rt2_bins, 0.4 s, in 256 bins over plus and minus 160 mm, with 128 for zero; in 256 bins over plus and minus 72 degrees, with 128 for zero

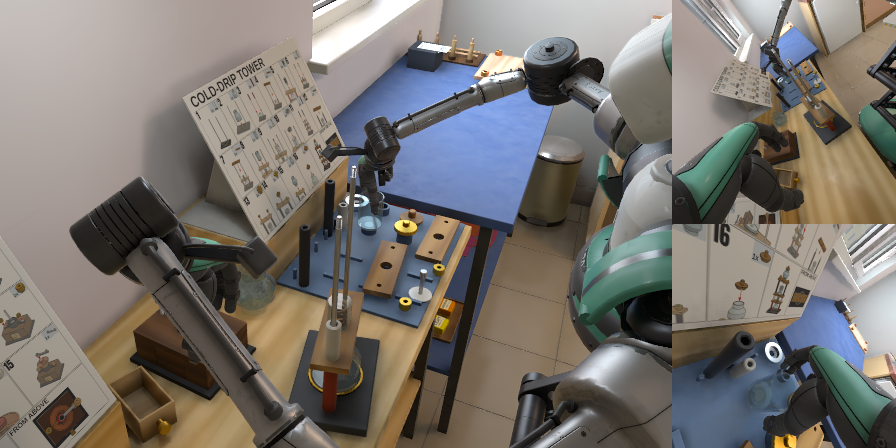R 543 -393 878, -12 -7 -99, 51 -86 0, 72, tips 15 3 125, 24 90 125, 6 90 125, -10 40 66, -21 40 60. L 490 298 1100, 0 0 -100, -21 98 0, 66, tips 15 -6 124, 24 -86 125, 6 -87 126, -10 -40 66, -21 -39 60. Base. Camera 186 704 1565, 31 -78 -55, -92 -40 4

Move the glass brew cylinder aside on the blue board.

0 128 128 127 128 128 128 85 128 131 128 128 125 128 128 124 128 128 128 128 128 128 128 128 128 128 128 128 128 81 128 128 128 128 128 128 128 128 128 128 128 128 128 128 128 128 128 128
